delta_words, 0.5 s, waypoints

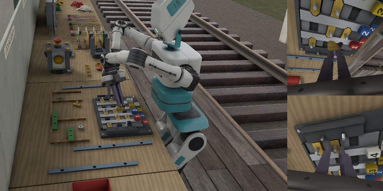R -130 896 1766, -3 96 -29, 100 0 -9, 22. L -65 831 1555, 34 84 -43, 79 0 62, 11. Base. Camera 953, 3 44 90, 100 -7 0

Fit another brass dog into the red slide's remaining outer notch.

R left 86 up 43 near 19 tipaway 7 ccw 20 tipleft 1 open 16 L right 54 down 19 near 44 cw 42 tipright 1 close 11 B500500500
